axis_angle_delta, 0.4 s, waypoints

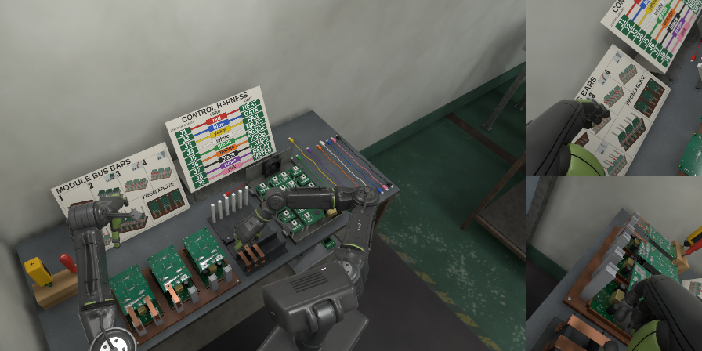R 394 -219 109, 3 9 -100, 25 96 9, 13, tips 17 28 106, 18 67 108, 7 44 74, -10 40 66, -22 39 60. L 618 74 381, -1 0 -100, -70 71 0, 96, tips 15 22 118, 21 -115 119, 4 -115 120, -13 -116 116, -28 -113 96. Base. Camera -29 294 1339, 37 -51 -78, -77 -64 5

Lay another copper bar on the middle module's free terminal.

right position: -1.3 -4.4 -3.0; rotation: -0.61 0.78 0.11 0.2; thumb: 0.0 0.0 0.1; index: 0.0 0.0 0.0; middle: 0.0 0.0 0.0; ring: 0.0 0.0 0.0; little: 0.0 0.0 0.0
left middle: 0.0 0.0 0.1; ring: 0.0 0.0 0.0; little: 0.0 0.0 0.0
base: 0.0 0.0 0.0
